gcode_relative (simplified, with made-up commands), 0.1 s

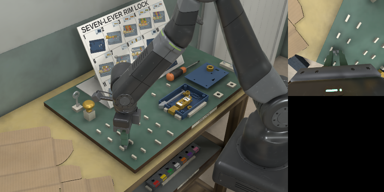R 442 181 875, 0 0 -100, 36 -93 0, 19. Base. Camera -36 885 1694, 40 -68 -61, -85 -52 2

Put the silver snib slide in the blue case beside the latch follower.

G91 G1 X0.0 Y0.0 Z0.0 A0.0 B0.0 C0.0 S0.0
